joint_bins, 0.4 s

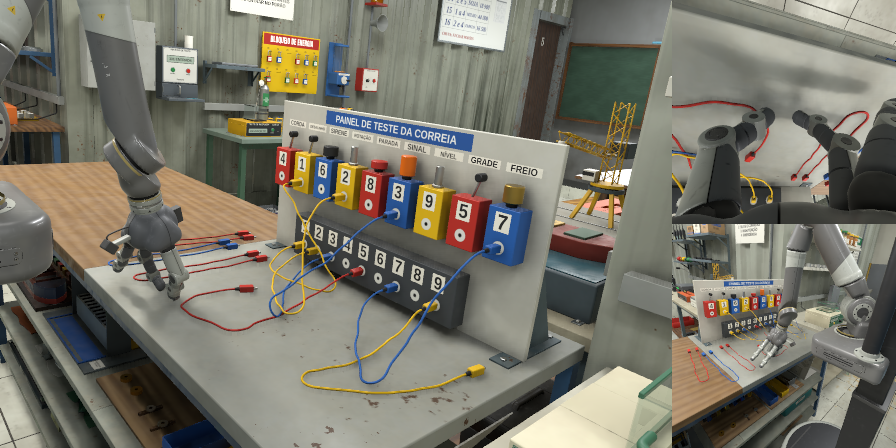R joints -37 29 -16 145 -36 -14 -33, 412 136 33, 25 10 -96, -18 98 6, 23, tips 0 -24 176, 30 123 159, 0 22 178, -30 124 157. Torso joints 838. Base. Camera -18 -828 467, 65 71 -27, 75 -65 9

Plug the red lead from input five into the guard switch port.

180 110 180 119 87 175 136 38 128 128 127 128 128 128 128 128 128 128 128 128 128 128 128 128
